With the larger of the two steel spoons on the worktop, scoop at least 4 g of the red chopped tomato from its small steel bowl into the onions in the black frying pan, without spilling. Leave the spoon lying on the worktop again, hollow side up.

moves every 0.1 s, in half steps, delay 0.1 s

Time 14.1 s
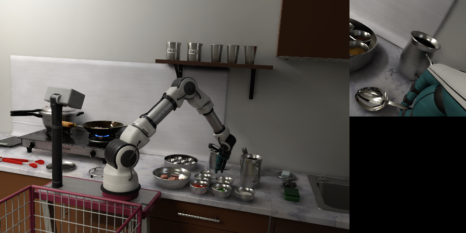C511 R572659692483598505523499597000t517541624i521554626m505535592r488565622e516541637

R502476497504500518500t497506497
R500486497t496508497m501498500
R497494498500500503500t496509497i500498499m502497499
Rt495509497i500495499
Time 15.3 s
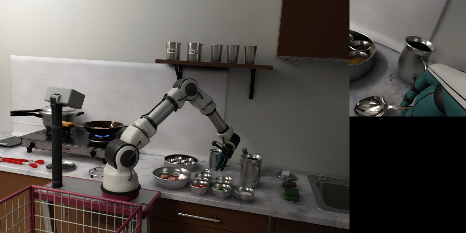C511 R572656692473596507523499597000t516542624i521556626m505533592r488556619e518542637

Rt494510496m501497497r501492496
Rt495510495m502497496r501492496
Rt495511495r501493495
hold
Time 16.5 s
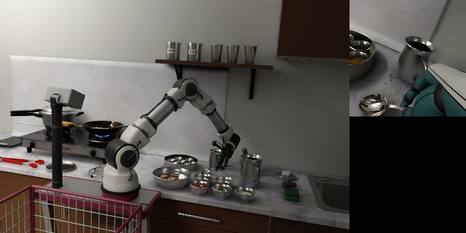C511 R572653692474596507523499597000t516542624i522556626m505534591r489541609e516540636

R490416490497500488500
R487408480494502485500t496507495
R486410465488504486500t496508496
R484422448484508488500r501499499
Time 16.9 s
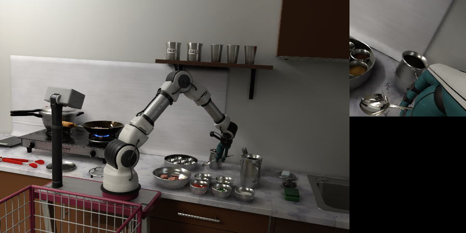C511 R570636688484599503525501597000t516543622i522556626m505534591r489541609e504528631

R483440432480514487500t495509498
R481458418477518488500
R480474410474520491500t500501501
R481482403473522492500
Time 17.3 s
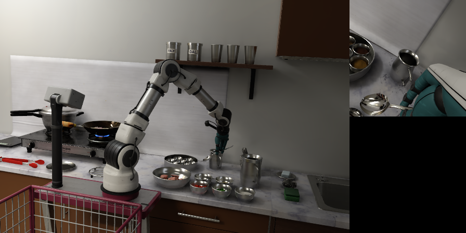C511 R567627672491599489536513592000t516542624i522556626m505534591r490543610e490519625

R481486403472524491500t500502499
R480486400472524491500t499505497
R480486400472526491500t498506496e448482493
R478488396472526491500t497507496m500501502e448484496
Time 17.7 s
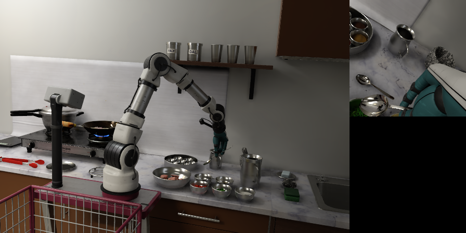C511 R564625651494596472553527580000t517542623i522556626m505534591r490543610e479513622

R477492400472524491500t496508496
R478500403468520489500
R479510412467514488500
R482516431471508488500
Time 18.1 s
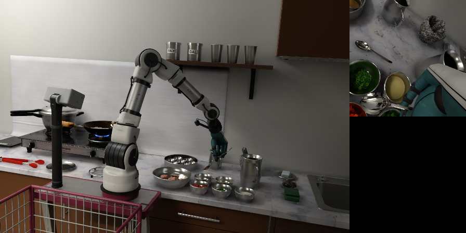C511 R560625633495590456565536567000t516543622i522556626m505533590r490543610e471511622

R484518451477502488500
R489512474486500492500
hold
hold
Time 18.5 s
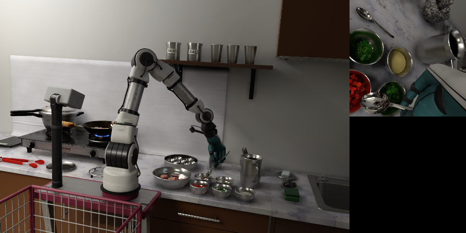C511 R558628624500583445569540560000t516543622i522556626m505533590r490543610e468512626

hold
R491506508488496493500
R485514516476492485500
R476520525472490477500
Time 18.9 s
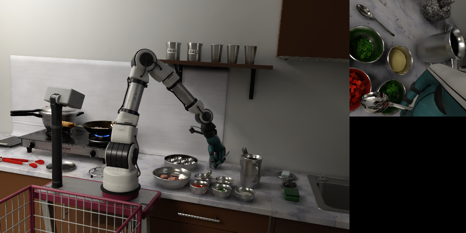C511 R558629625503580440569542559000t516543622i522556626m505533590r490543610e465515634

R477522520476490475500
R479526514483492480500
R485528506491496488500
R494528501498500499500
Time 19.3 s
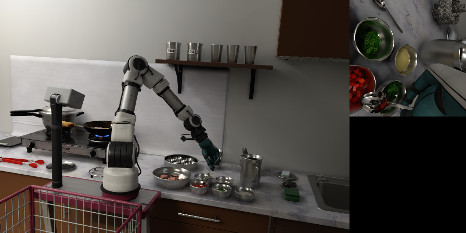C511 R555634628518569430572539557000t516543622i522556626m505533590r490543610e456523651

R502526497504504508500
R506520492509506514500
R506516489514508518500
R506514489517508518500
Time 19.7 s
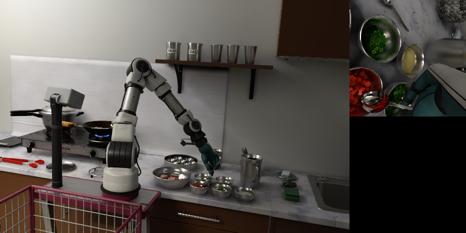C511 R555640627512572432571542557000t516543622i522556626m505533590r490543610e465521647

R504514488520508517500
R504512485522508517500
R500510483525508514500
R500508483526508512500
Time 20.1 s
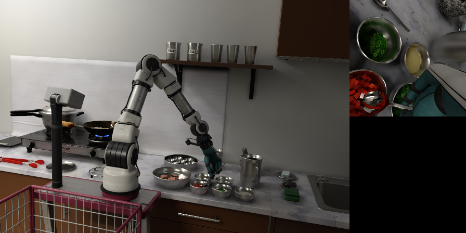C511 R556644625498582442569543558000t516543622i522556626m505533590r490543610e478517631

R498510483527508510500
R496510482529506512500e547490415
R496512482529506512500e545494421
R495512484530506513500e545500421
